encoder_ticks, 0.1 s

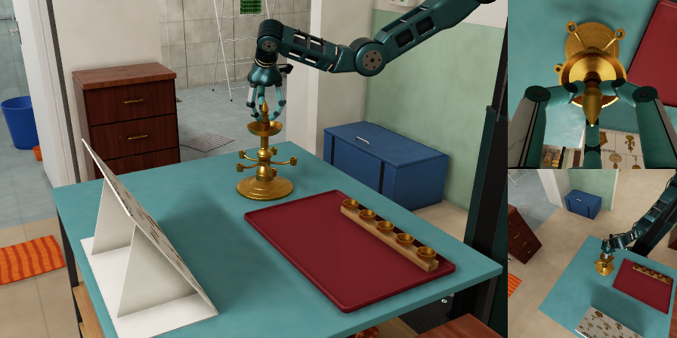R joints -2 52 60 -41 -105 -105, 633 -49 230, 1 1 -100, -7 100 1, 21, tips 0 -19 152, 16 9 151, -16 9 151. Torso joints 793. Base. Camera 809 1338 677, -9 -91 -40, -99 11 -1
2024,2637,2727,1579,857,850,21,0,-19,152,16,9,151,-16,9,151,793,0,0,2048

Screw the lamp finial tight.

2029,2728,2534,1590,761,1130,6,0,-9,148,4,2,145,-4,2,145,793,0,0,2048
